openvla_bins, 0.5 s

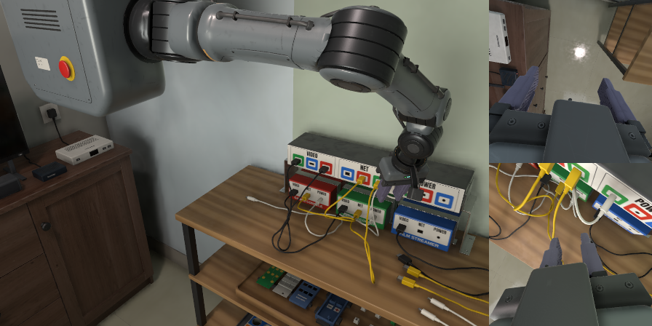R 353 77 938, 0 62 79, 99 -9 7, 32. L -399 -304 1372, 5 89 46, 80 24 -55, 94. Base. Camera 704, -5 -89 -46

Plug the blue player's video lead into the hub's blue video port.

170 206 135 126 90 109 86 128 128 128 128 128 128 255 128 128 128
